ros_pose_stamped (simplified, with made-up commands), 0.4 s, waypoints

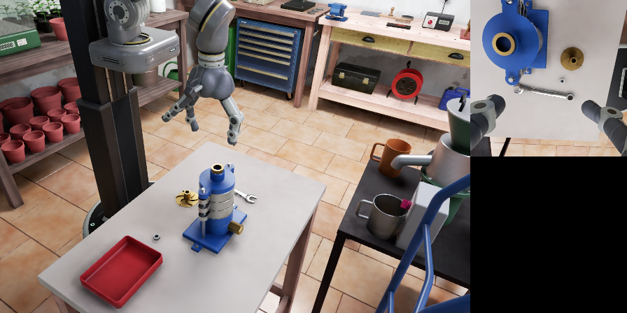R 532 -283 262, 0 0 -100, -100 9 0, 92, tips 0 -65 176, 30 122 159, 0 51 178, -30 125 157. Camera 889 -948 713, -32 75 -58, 90 42 5
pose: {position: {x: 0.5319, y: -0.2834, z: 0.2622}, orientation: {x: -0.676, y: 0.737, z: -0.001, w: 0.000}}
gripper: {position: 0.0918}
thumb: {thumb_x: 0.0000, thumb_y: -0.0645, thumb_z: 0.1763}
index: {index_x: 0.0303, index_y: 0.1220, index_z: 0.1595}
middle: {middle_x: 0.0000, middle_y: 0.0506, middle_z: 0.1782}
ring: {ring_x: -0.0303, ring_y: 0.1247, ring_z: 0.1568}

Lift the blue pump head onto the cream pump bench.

pose: {position: {x: 0.5809, y: -0.3480, z: 0.2497}, orientation: {x: -0.676, y: 0.737, z: 0.000, w: 0.001}}
gripper: {position: 0.0637}
thumb: {thumb_x: 0.0000, thumb_y: -0.0508, thumb_z: 0.1763}
index: {index_x: 0.0303, index_y: 0.1251, index_z: 0.1564}
middle: {middle_x: 0.0000, middle_y: 0.0357, middle_z: 0.1782}
ring: {ring_x: -0.0303, ring_y: 0.1258, ring_z: 0.1564}
